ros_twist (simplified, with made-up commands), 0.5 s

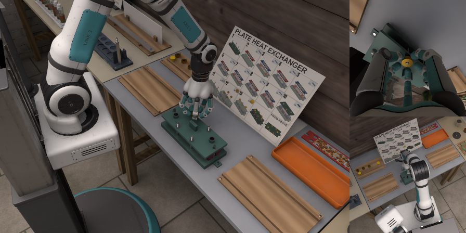R 479 -9 92, -9 -9 -99, 5 -100 9, 34, tips 0 -25 147, 23 -7 147, 14 20 147, -15 21 146, -24 -8 146. Base. Camera 50 -701 886, 31 63 -71, 90 -43 2

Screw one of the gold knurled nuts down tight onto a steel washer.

twist: {linear: {x: 0.001, y: 0.000, z: 0.001}, angular: {x: 0.17, y: 0.18, z: 1.91}}
gripper: {position: 0.034}
thumb: {thumb_x: 0.000, thumb_y: 0.000, thumb_z: 0.000}
index: {index_x: 0.000, index_y: 0.000, index_z: 0.000}
middle: {middle_x: 0.000, middle_y: 0.000, middle_z: 0.000}
ring: {ring_x: 0.000, ring_y: 0.000, ring_z: 0.000}
little: {little_x: 0.000, little_y: 0.000, little_z: 0.000}
cmd_vel: {linear: {x: 0.000, y: 0.000}, angular: {z: 0.000}}
